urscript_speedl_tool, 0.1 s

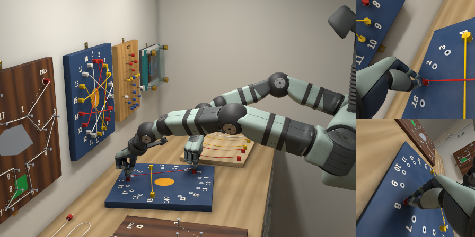R 54 614 1547, -3 100 -4, -42 -5 -91, 0, tips 11 34 105, 15 41 105, 5 37 59, -8 34 53. L -177 615 1489, -5 100 4, 81 6 -59, 0, tips 9 -35 105, 14 -43 106, 5 -37 59, -8 -34 52. Base. Camera 1482, 0 27 96, 100 1 0

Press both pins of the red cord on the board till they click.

speedl(in_tool([0.000, 0.000, 0.000, 0.00, 0.00, 0.00]), a=5) # right
rq_move(253) # right
set_thumb([0.000, 0.000, 0.000]) # right
set_index([0.000, 0.000, 0.000]) # right
set_middle([0.000, 0.000, 0.000]) # right
set_ring([0.000, 0.000, 0.000]) # right
speedl(in_tool([0.000, 0.000, 0.000, 0.00, 0.00, 0.00]), a=5) # left
rq_move(255) # left
set_thumb([0.000, 0.000, 0.000]) # left
set_index([0.000, 0.000, 0.000]) # left
set_middle([0.000, 0.000, 0.000]) # left
set_ring([0.000, 0.000, 0.000]) # left
set_base([0.000, 0.000, 0.00])
